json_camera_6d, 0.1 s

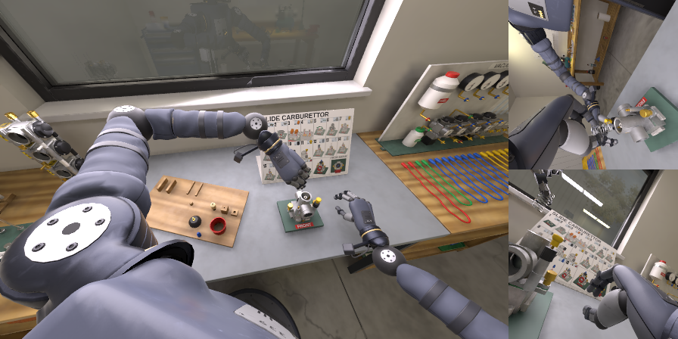R 317 127 636, -16 -5 99, 5 -100 -4, 23, tips 15 28 124, 24 66 125, 6 66 126, -10 40 66, -21 39 60. L 145 37 534, 66 39 65, -25 -70 67, 6, tips 16 -32 125, 16 -63 126, 6 -44 67, -10 -42 59, -21 -40 54. Base. Head 32 48. Camera 630, 0 -67 -74
{"right": {"position": [0.317, 0.127, 0.636], "rotation": [-0.985, -0.046, -0.164, 0.054, -0.998, -0.041], "gripper": 0.023, "thumb": [0.015, 0.028, 0.124], "index": [0.024, 0.066, 0.125], "middle": [0.006, 0.066, 0.126], "ring": [-0.010, 0.040, 0.066], "little": [-0.021, 0.039, 0.060]}, "left": {"position": [0.145, 0.037, 0.534], "rotation": [-0.709, 0.606, 0.361, -0.252, -0.696, 0.673], "gripper": 0.006, "thumb": [0.016, -0.032, 0.125], "index": [0.016, -0.063, 0.126], "middle": [0.006, -0.044, 0.067], "ring": [-0.010, -0.042, 0.059], "little": [-0.021, -0.040, 0.054]}, "base": [0.000, 0.000, 0.000], "head": [0.566, 0.838]}

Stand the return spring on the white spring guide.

{"right": {"position": [0.317, 0.127, 0.636], "rotation": [-0.985, -0.046, -0.163, 0.053, -0.998, -0.041], "gripper": 0.023, "thumb": [0.014, 0.028, 0.124], "index": [0.023, 0.066, 0.125], "middle": [0.005, 0.066, 0.126], "ring": [-0.010, 0.040, 0.066], "little": [-0.022, 0.039, 0.060]}, "left": {"position": [0.162, 0.042, 0.532], "rotation": [-0.632, 0.619, 0.466, -0.221, -0.721, 0.657], "gripper": 0.000, "thumb": [0.016, -0.038, 0.123], "index": [0.016, -0.057, 0.124], "middle": [0.006, -0.044, 0.067], "ring": [-0.010, -0.041, 0.060], "little": [-0.021, -0.040, 0.054]}, "base": [0.000, 0.000, 0.000], "head": [0.565, 0.838]}
